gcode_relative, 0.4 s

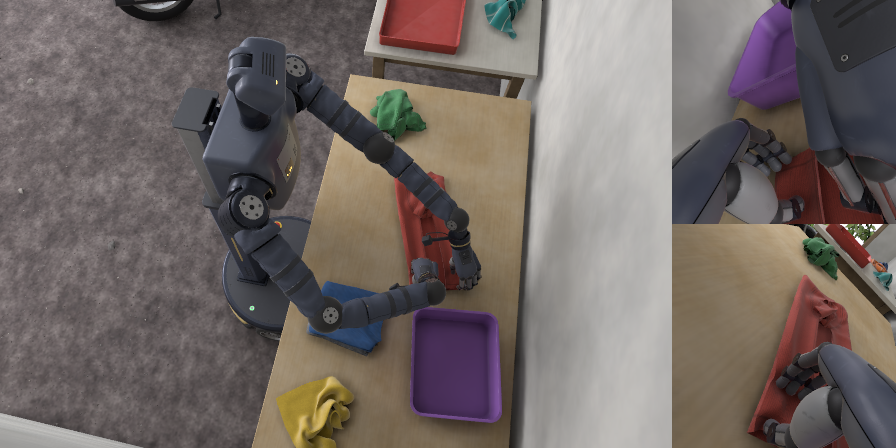R 537 -142 800, -1 4 -100, -22 98 4, 36, tips 15 21 124, 21 72 125, 4 72 126, -13 73 122, -28 75 109. L 663 -115 799, 2 -3 -100, -54 84 -4, 36, tips 15 -21 124, 21 -73 126, 4 -72 125, -12 -72 122, -27 -75 109. Base. Camera 453 -776 2382, -12 44 -89, 98 21 -2

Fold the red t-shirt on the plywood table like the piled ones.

T1 G91 G1 X-0.1 Y0.1 Z-2.3
T2 G91 G1 X0.1 Y0.1 Z-4.1 A0.0 B0.0 C0.0 S36.4
